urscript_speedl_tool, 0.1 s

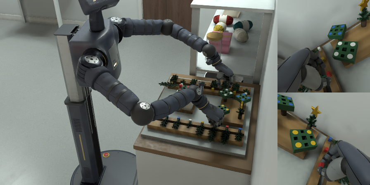R 316 1041 1231, 5 99 13, 94 0 -34, 2, tips 15 33 124, 16 56 125, 7 43 71, -10 40 63, -21 39 57. L 422 1022 1524, -5 99 -13, -94 0 34, 15, tips 15 -26 124, 15 -68 125, 6 -44 75, -10 -40 66, -22 -39 59. Base. Camera 1100, -3 56 83, 100 5 0

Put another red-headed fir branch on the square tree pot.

speedl(in_tool([0.052, -0.047, -0.120, 0.00, 0.00, 0.00]), a=5) # right
rq_move(255) # right
set_thumb([0.000, 0.000, 0.000]) # right
set_index([0.000, 0.000, 0.000]) # right
set_middle([0.000, 0.000, 0.000]) # right
set_ring([0.001, -0.001, -0.015]) # right
set_little([-0.002, 0.000, -0.009]) # right
speedl(in_tool([0.000, 0.000, 0.000, 0.00, 0.00, 0.00]), a=5) # left
rq_move(213) # left
set_thumb([0.000, 0.000, 0.000]) # left
set_index([0.000, 0.000, 0.000]) # left
set_middle([0.000, 0.000, 0.000]) # left
set_ring([0.000, 0.000, 0.000]) # left
set_little([0.000, 0.000, 0.000]) # left
set_base([0.000, 0.000, 0.00])
